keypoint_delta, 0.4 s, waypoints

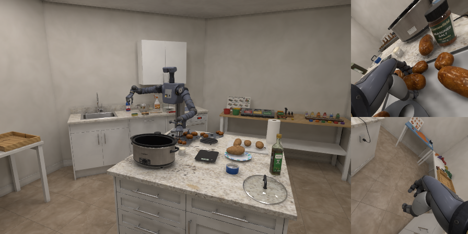R -586 427 2632, 0 100 1, -50 0 -87, 22, tips 15 21 124, 15 73 126, 7 43 74, -10 40 66, -21 39 59. L 20 676 1959, -2 97 -24, 8 24 97, 52, tips 15 -11 125, 24 -78 126, 6 -78 126, -10 -40 66, -21 -39 59. Base. Camera 715, 0 22 97, 100 0 0

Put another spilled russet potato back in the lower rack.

R500500500502500504498500496t500500500i500500500m500500500r500500500l500500499 L500500500498494476501506524t501481498i499508499m500509498r500500497l500500497 B500500500
